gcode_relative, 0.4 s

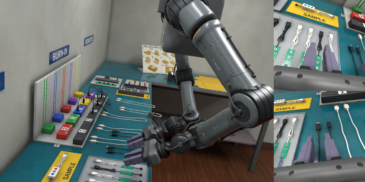R 150 56 40, 86 13 -50, 16 -99 1, 27. L 151 224 67, 86 -6 -50, 1 -99 13, 20. Base. Camera 148 1079 605, 1 -95 -30, -99 -5 14

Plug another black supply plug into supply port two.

T1 G91 G1 X6.8 Y1.7 Z-0.5 A0.0 B0.0 C-0.2 S26.7
M100 (base) 0.0 0.4 0.0
